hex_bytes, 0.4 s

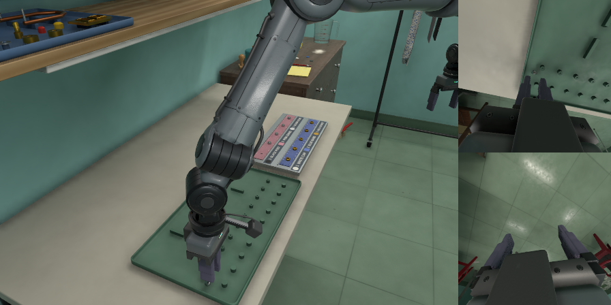R 840 552 1253, 0 100 0, 97 0 23, 94. L -42 573 475, 0 100 0, 37 0 93, 19. Base. Camera 627, 0 52 85, 100 1 0

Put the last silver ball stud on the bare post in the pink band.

8008008008008008000008047EC948807816801CC2800800800
